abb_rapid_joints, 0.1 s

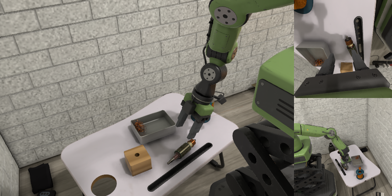R joints -14 108 -31 62 -46 -8 -70, 423 104 340, 9 37 -93, -98 -12 -14, 53. Torso joints 21. Camera -113 444 900, 78 -30 -56, -40 -91 -7
MoveAbsJ [-14.1,107.5,-31.4,61.7,-46.5,-8.1,-69.8], vmax, fine, tool0;
g_MoveTo 53.4;
Set_torso [21.1];

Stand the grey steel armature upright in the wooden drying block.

MoveAbsJ [-10.4,110.3,-32.2,57.0,-51.2,-3.6,-72.3], vmax, fine, tool0;
